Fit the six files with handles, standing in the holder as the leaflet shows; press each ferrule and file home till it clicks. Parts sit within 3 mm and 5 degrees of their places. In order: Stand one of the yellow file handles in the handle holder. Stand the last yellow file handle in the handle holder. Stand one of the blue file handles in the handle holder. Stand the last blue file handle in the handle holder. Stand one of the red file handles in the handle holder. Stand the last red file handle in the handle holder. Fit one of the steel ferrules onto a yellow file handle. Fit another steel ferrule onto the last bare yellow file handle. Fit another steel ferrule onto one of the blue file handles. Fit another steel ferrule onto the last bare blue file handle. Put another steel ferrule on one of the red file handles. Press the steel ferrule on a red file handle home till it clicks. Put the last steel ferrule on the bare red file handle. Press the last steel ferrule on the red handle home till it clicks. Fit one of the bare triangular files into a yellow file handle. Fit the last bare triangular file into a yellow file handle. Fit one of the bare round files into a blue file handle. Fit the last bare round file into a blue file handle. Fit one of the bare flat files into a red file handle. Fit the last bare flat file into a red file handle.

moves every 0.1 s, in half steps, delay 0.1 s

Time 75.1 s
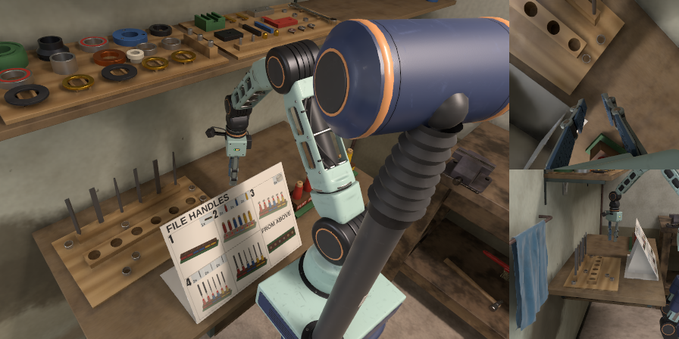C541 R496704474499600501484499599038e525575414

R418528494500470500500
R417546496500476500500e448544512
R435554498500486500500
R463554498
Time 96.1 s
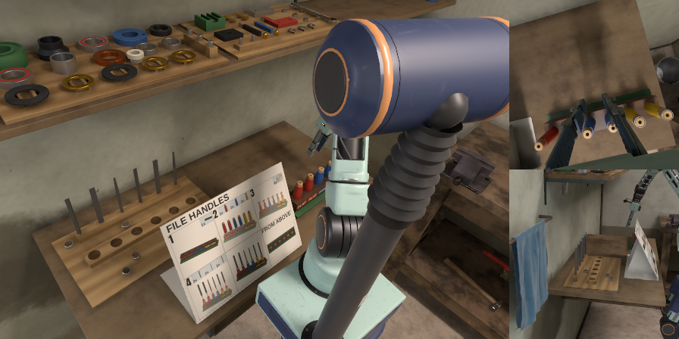C541 R572696512484597518573499568038e560578431

R408498442497498497500
R408498440495500496500
R410498441
R412500441494500498500
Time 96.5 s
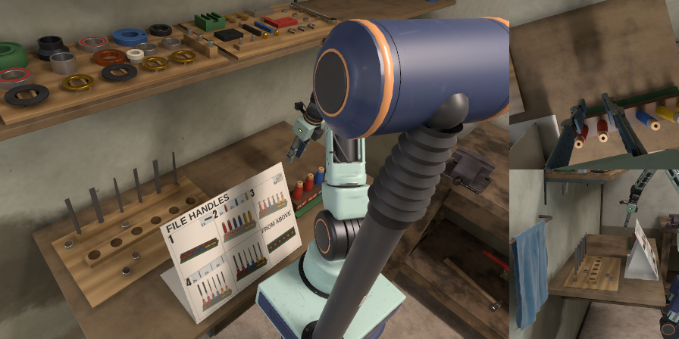C541 R551696499486598516573499568038e550571421

R411500439495498496500
R409502438495498496500
R407500436495500496500
R413502438495500496500
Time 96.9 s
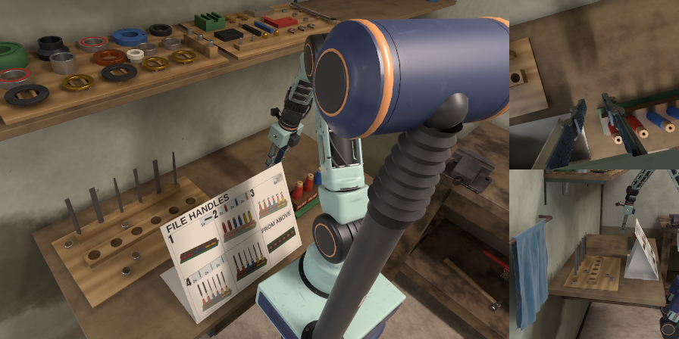C541 R531696485488598513573499569038e541567412

R413502438495500496500e458494463
R411502437494500498500e455496464
R411502437494498498500e461498466
R413504438495498496500
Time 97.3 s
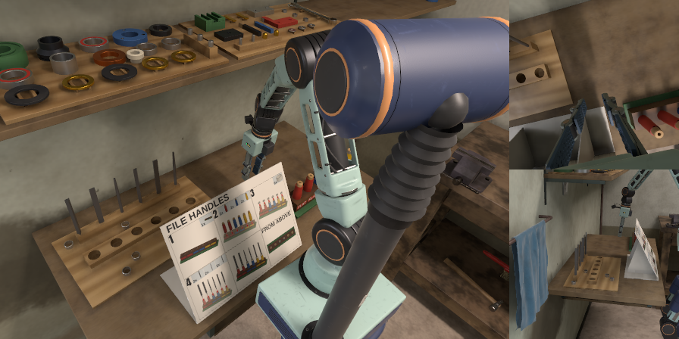C541 R511696471491599510573500569038e532565403

R411504437495500496500
R413504438495500496500
R413504438497500497500
R414506436497500497500
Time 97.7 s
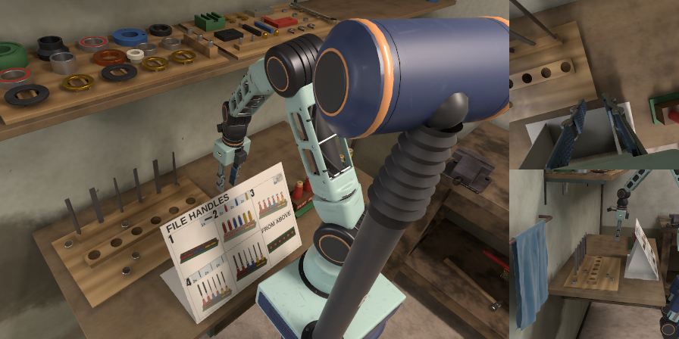C541 R491697456494600507572500569038e523566396

R412506435494500498500
R413508438496498499500
R414508436497498497500
R413510433497500497500
